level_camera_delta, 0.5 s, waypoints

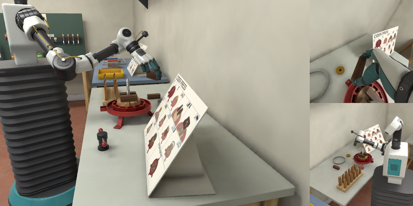R -11 224 1078, 31 93 20, 59 -2 -81, 79, tips 15 1 125, 23 95 126, 6 95 126, -11 43 56, -22 42 50. Base. Camera 454, 0 33 94, 100 0 0

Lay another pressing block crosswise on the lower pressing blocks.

R373525578502511500485t501517500i500491501m500491500r500500500l500500500 B500500500
